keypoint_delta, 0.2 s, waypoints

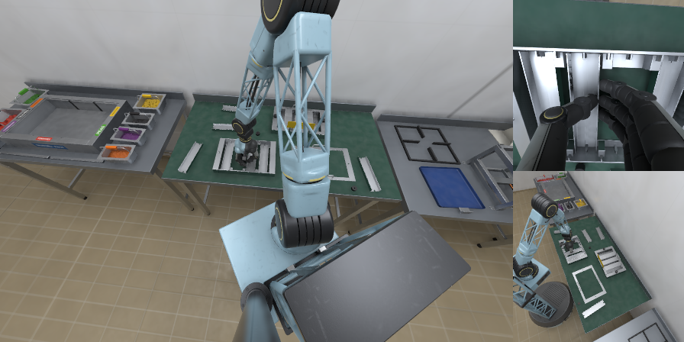R -53 809 558, 0 100 -1, -99 0 10, 0, tips 0 -13 175, 30 9 178, 0 9 178, -30 10 178. Base. Camera 837, 0 86 51, 100 0 0

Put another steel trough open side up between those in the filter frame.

R501501500504500499495500500t500498500i500501500m500502500r500502500 B500500499
